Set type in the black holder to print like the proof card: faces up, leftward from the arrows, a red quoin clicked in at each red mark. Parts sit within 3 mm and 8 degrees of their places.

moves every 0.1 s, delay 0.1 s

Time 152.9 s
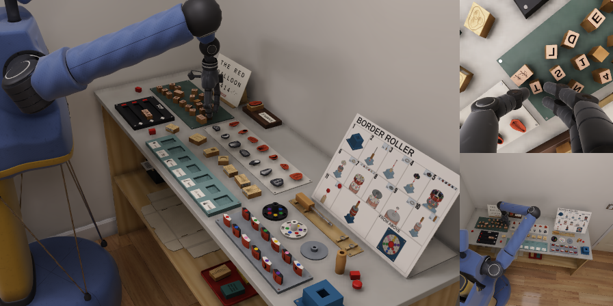C531 R482749756500600500518500598024t500476677i515523678m485523678e479622656

R499503501
hold
hold
Rt500504500i500495500m500496500
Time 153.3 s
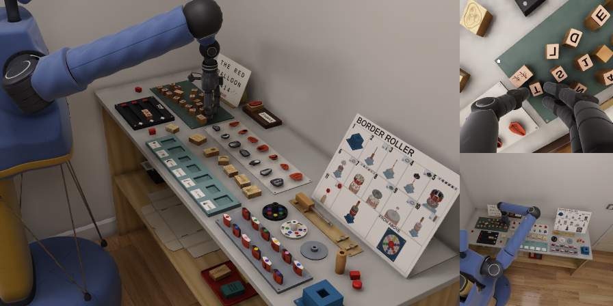C531 R482751756500600500518500598024t500476677i515523678m485523678e479623656

Rt500505500i500494500
Rt500505500m500496500
Rt500504500i500496500m500495500
Rt500502499i500498499m500499500
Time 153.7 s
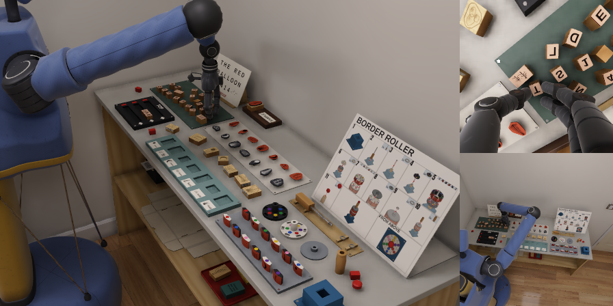C531 R482751756500600500518500598016t500480677i515518679m485519678e479623656

Rt500505498i500495498m500497499
Rt500507497i500493497m500497498
hold
Ri500493498m500497499
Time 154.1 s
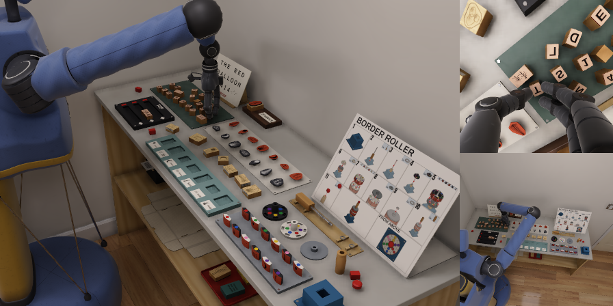C531 R482751756500600500518500598012t500482676i515518678m485515677e479623656

hold
Ri500492497
R499498500
R499493500
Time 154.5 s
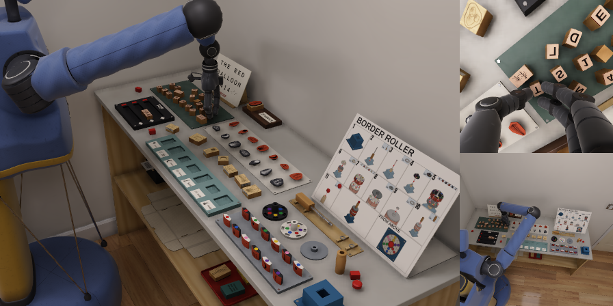C531 R482751756500600500518500598010t500483676i515518678m485513676e479623656

R499487501
R498481501e496489497
R497479501e495488496
R493483501e496491497
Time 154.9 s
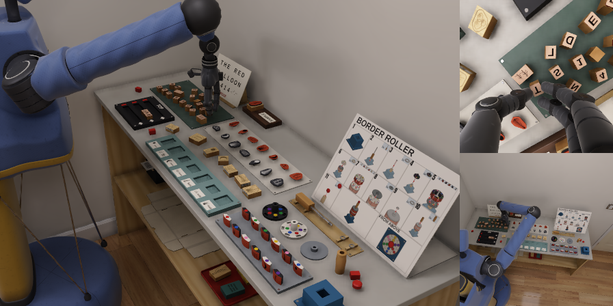C531 R481744756500600500518500598010t500483676i515518678m485513676e477619655

R487489501500499500500
R475492502500497500500
R462493503500495500500
R450495504501494501500e498495505
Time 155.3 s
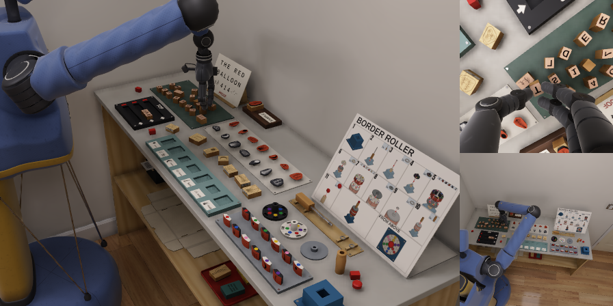C531 R472741757500600501514499599010t500483676i515518678m485513676e476616655

R444497504501493501500e498496508
R441498505501492501500e498498511
R441500505501493501500e498499515
R446501505501494502500e499501515
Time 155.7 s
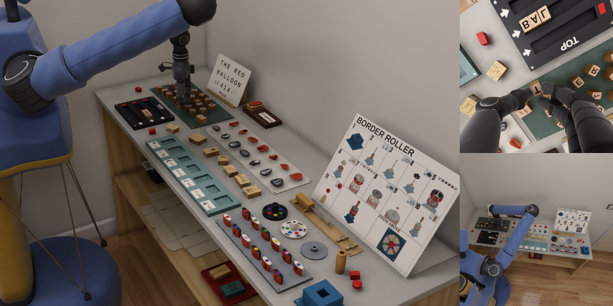C531 R448740759500600502504498600010t500483676i515518678m485513676e475614660

R453503504500494502500e500502516
R465505503500495502500
R477507502500497501500
R489511501
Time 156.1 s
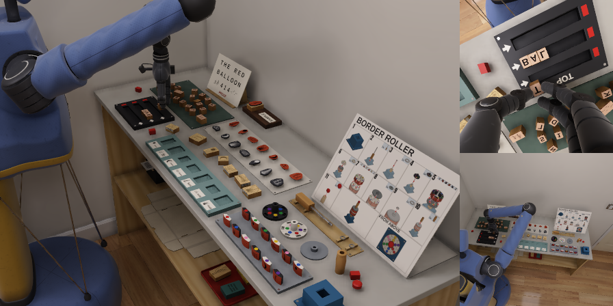C531 R434742760498600502497498600010t500483676i515518678m485513676e474614666

R496513501
R499508500
R499502500
hold
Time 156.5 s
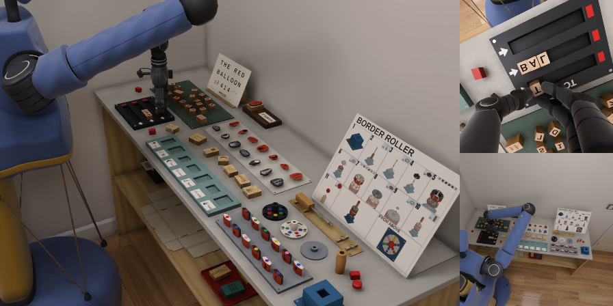C531 R433746760498600502497498600010t500483676i515518678m485513676e476617668

hold
R499499500501500501500
R500500499501501502500
R501502497501501502500
R500503498
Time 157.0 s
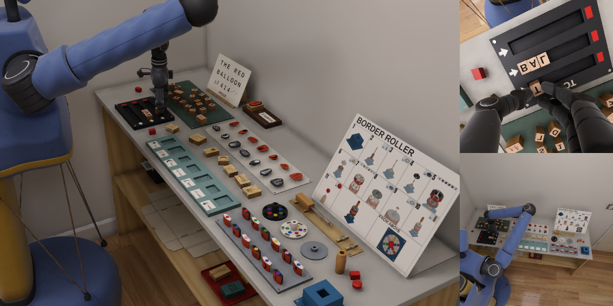C531 R433747760496600503498497600010t500483676i515518678m485513676e477619665

R499504499
R499504500
R500504500
R500503499
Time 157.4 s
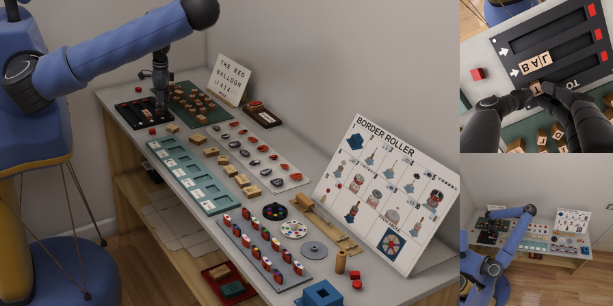C531 R433749759495600504498496600010t500483676i515518678m485513676e477621665

R500503499t500503499i500495498
Rt500501500i500499500
Rt500499500i500501500m500501500
Rt500497500i500502500m500503500
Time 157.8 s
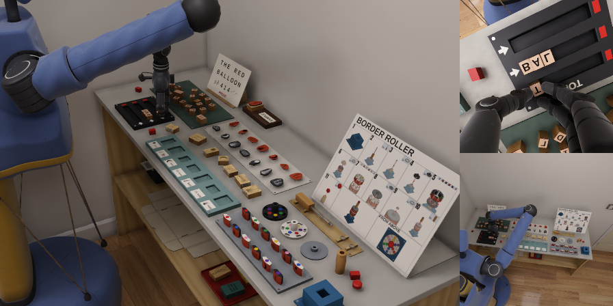C531 R434750758495600504498496600011t500482676i515518678m485513676e478621665

Ri500502500
Rm500503500
Ri500502500
Rt500499500m500503501
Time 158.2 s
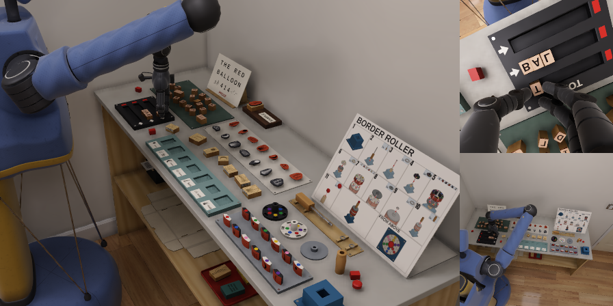C531 R434750758495600504498496600016t500480676i515520679m485516676e478621665

Rt500498501m500504502
hold
Rm500503501
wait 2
R499494500
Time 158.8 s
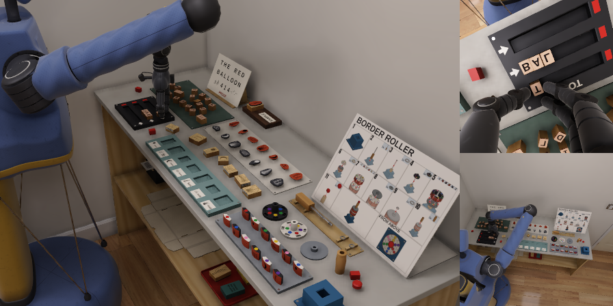C531 R434750758495600504498496600021t500478677i515522679m485521678e478621665

R499489500e497492496
R499484500e495488495
R498483502t500496500i500503500m500504500
R499486507500498500500
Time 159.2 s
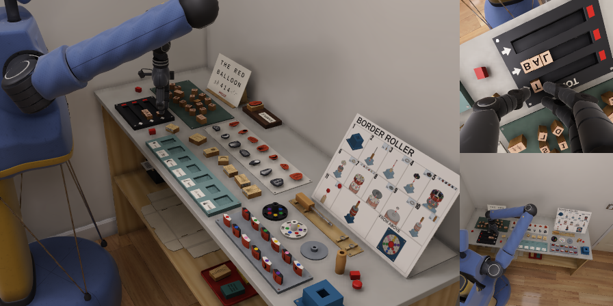C531 R433745758495600504498496600022t500477677i515522678m485522678e476617663

R500490515500494499500m500503500
R501493530500488499500
R502494544500482499500e490494540
R502497557499476498500e486494554
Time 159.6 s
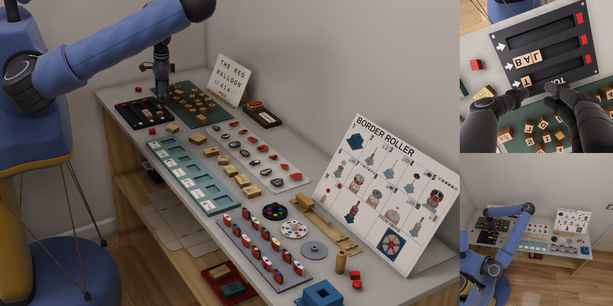C531 R434741770496600503482496598028t500474677i515525679m485524678e473614673

R502499566500472497500e482496562
R502501569500471497500e480498562
R503501569501471498500e476498561
R504501568501471498500e473499560
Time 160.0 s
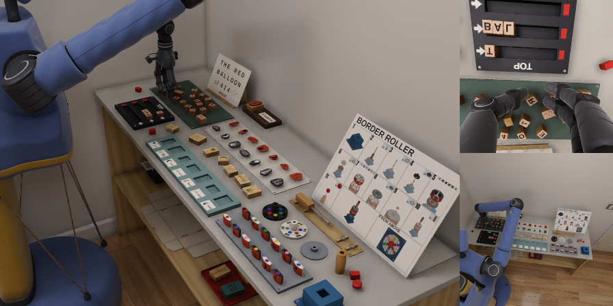C531 R436742794497600501448498586028t500474677i515525679m485524678e467613694

R504501568501471498500e470500559
R503503562500473498500
R502505554500477497500
R502507539501483498500
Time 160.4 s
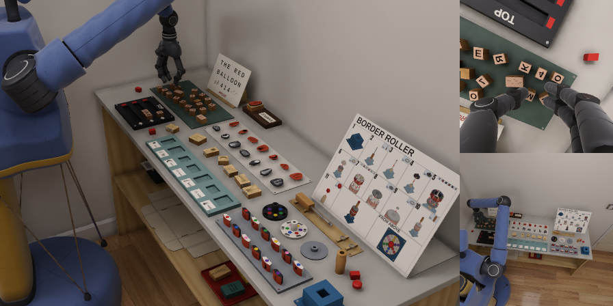C531 R438743823499600499417500556028t500474677i515525679m485524678e451613723

R501508525501489499500
R501506511501495499500
R500502503
hold
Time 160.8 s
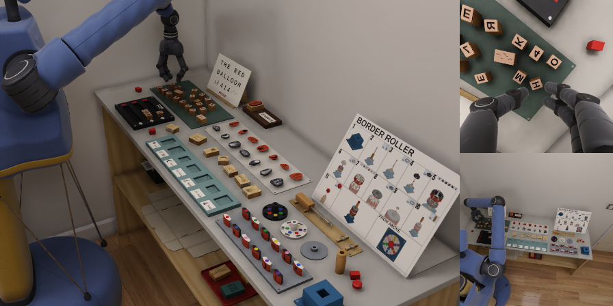C531 R438746830500600499412500547028t500474677i515525679m485524678e448615730

R499499499
hold
hold
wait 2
R500499498
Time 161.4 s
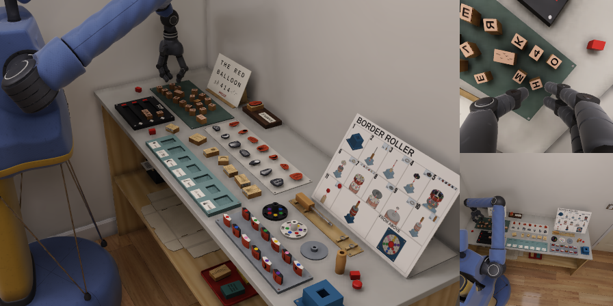C531 R438746830500600500412500547028t500474677i515525679m485524678e448615729

hold
hold
R499498500
hold
R499499500
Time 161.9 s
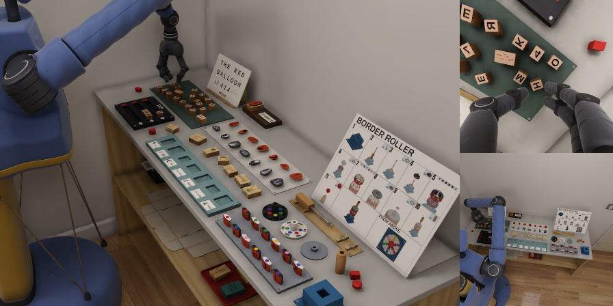C531 R439746830500600500412500547028t500474677i515525679m485524678e448615729

R499501500
R499503500
R499504500
R499505500
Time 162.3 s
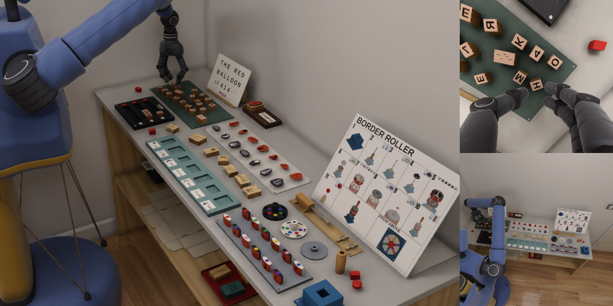C531 R438747830500600500412500547028t500474677i515525679m485524678e449615729

R499505499e500503502
R499505499
R499504499
R499504500
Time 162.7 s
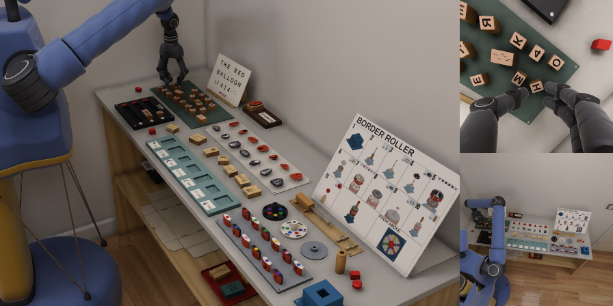C531 R438749830500600500412500547028t500474677i515525679m485524678e448616730

R499502500
hold
Rt500505500i500495500m500496500
Ri500494500m500495500
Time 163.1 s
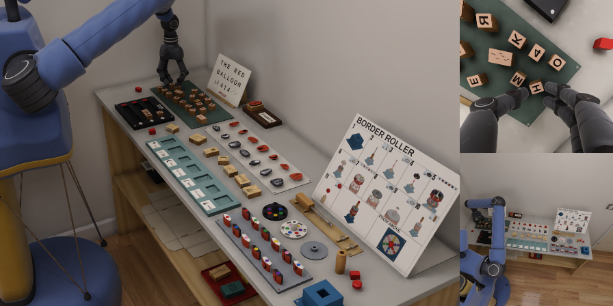C531 R438751830500600500412500547028t500474677i515525679m485524678e449617730

Rt500506500i500494500
Rt500501500i500498499m500499500
Rt500503499i500497499m500499500
Rt500506498i500495498m500497499
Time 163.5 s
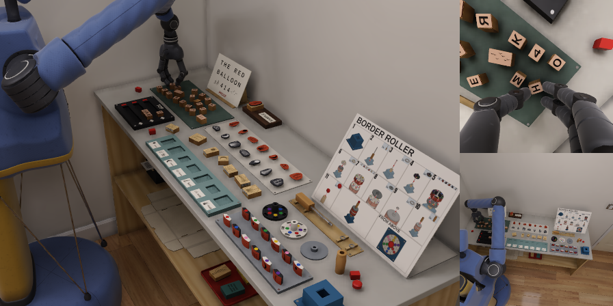C531 R438751830500600500412500547019t500478677i515520679m485520678e449617730

Rt500508497i500493498m500495498
hold
Rt500507498i500492498m500496499
Rt500506498i500491497
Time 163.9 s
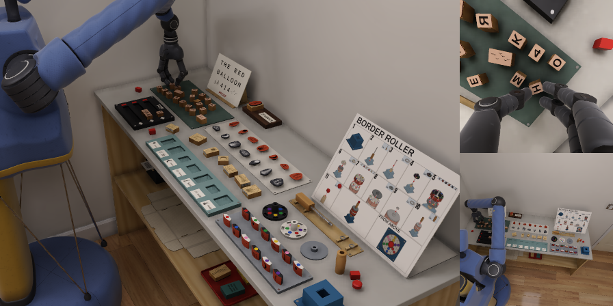C531 R438751830500600500412500547015t500481676i515520678m485516676e449617730

hold
Ri500490497
R499494500
R499487500
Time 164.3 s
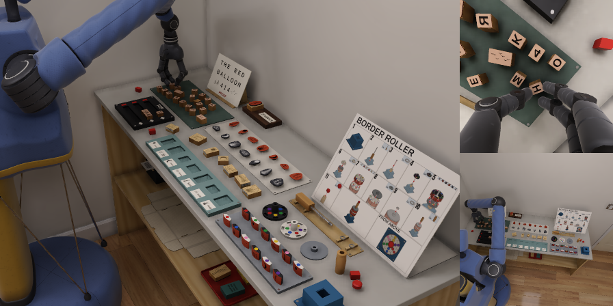C531 R438751830500600500412500547013t500481676i515520679m485514676e449617730

R499481499
R499479498500499500500
R499483494500498500500
R498488488500497500500
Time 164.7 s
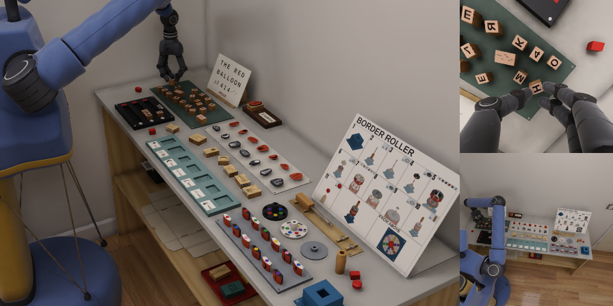C531 R438743829500600500411500546013t500481676i515520679m485514676e448612728

R495492475500494500500e507488480
R493493461499491501500e510484471
R491495449499488501500e514483463
R490497443499486501500e516485459
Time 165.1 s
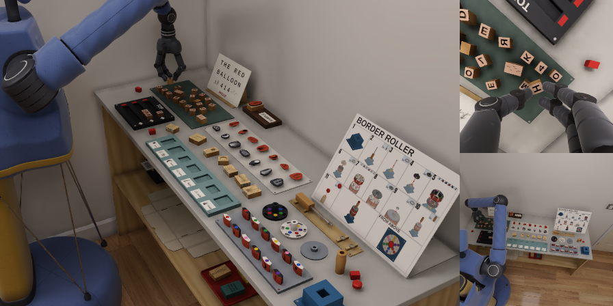C531 R437741820500600500408500539013t500481676i515520679m485514676e450608720

R490498440499485501500e515485457
R490499440499485501500e513487458
R489499440499485502500e512487457
R489499442499485502500
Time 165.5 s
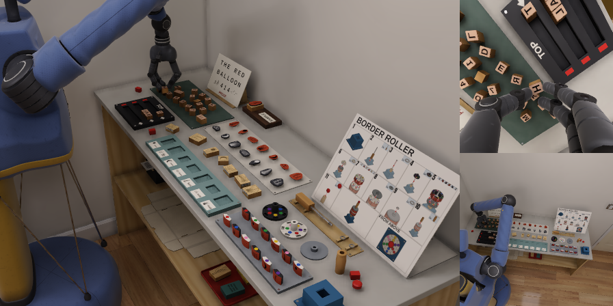C531 R433740796500600500402500519013t500481676i515520679m485514676e456601702

R490501446498486501500
R491504454498488501500
R493505467499492501500e506499478
R495507479499495501500e504501487
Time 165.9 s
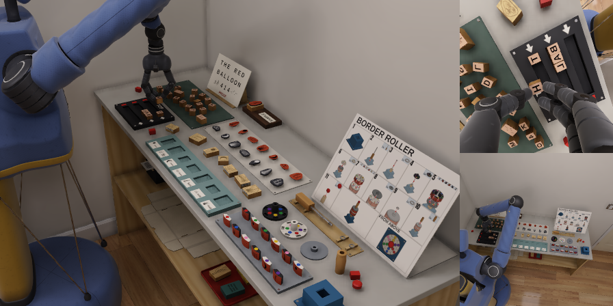C531 R428741771498600499400498497013t500481676i515520679m485514676e460596684

R497510490
R498512497499499500500
R499508501
hold
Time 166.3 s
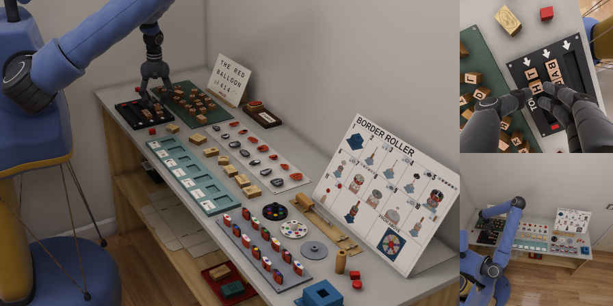C531 R428745767498600498400498494013t500481676i515520679m485514676e461598684

hold
hold
hold
hold
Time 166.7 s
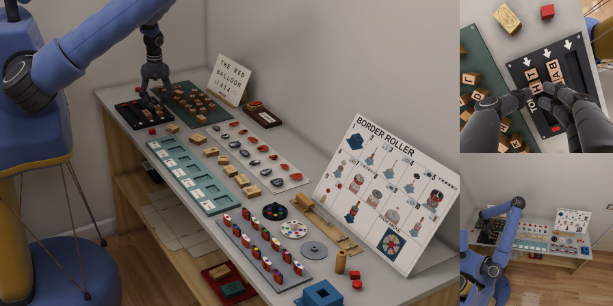C531 R428746767498600498400498494013t500481676i515520679m485514676e461598684

R499499502
hold
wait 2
R499500500499500500500
R500501500498500501500
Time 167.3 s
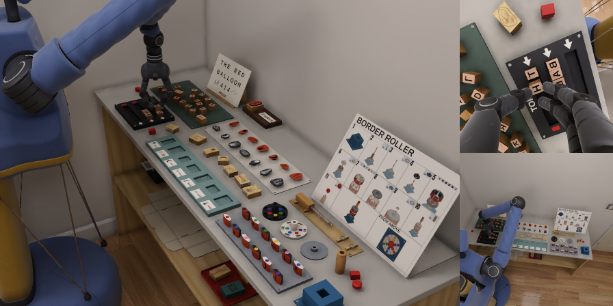C531 R428746768498600498400498494013t500481676i515520679m485514676e461599685

R500502500497500501500
R500503499
R499503499i500489496
R499503499
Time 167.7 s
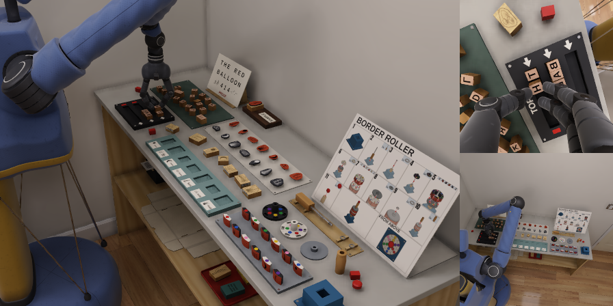C531 R428747767497600495400497494013t500481676i515520679m485514676e461599686

R500503499
R500503498
Rt500503499i500495498
R500501499t500499500i500499500
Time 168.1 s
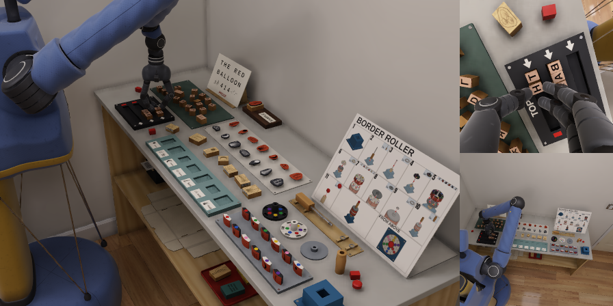C531 R428749766497600495400497494013t500481676i515520678m485514676e462600686

Rt500498500i500502500m500502500
Rt500497500i500503500m500503500
Rt500497500i500503500m500504500
hold
